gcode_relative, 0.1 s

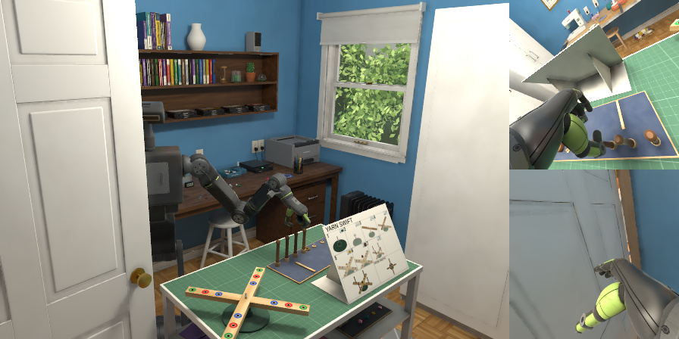R 391 -281 536, 70 51 -50, 69 -66 29, 96, tips 15 -12 123, 21 106 124, 4 106 125, -13 107 122, -28 104 102. L 314 610 171, 3 1 -100, -68 -73 -2, 24, tips 16 -20 107, 17 -74 108, 6 -44 74, -10 -40 66, -21 -39 59. Base. Camera 1803 33 886, -93 24 -27, 25 97 1

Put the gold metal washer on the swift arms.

T2 G91 G1 X-16.1 Y16.3 Z-2.7 A0.3 B-0.3 C-1.5 S24.6
